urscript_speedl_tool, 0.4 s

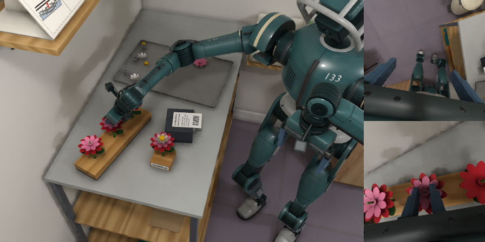R -268 1048 904, -48 82 30, 52 -1 85, 21. L 307 797 561, 0 100 0, -69 0 73, 110. Base. Camera 1197, 0 76 65, 100 0 0

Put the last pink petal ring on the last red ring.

speedl(in_tool([0.036, 0.126, -0.069, -0.05, 0.00, 0.08]), a=5) # right
rq_move(149) # right
speedl(in_tool([0.000, 0.000, 0.000, 0.00, 0.00, 0.00]), a=5) # left
rq_move(0) # left
set_base([0.000, 0.000, 0.000])
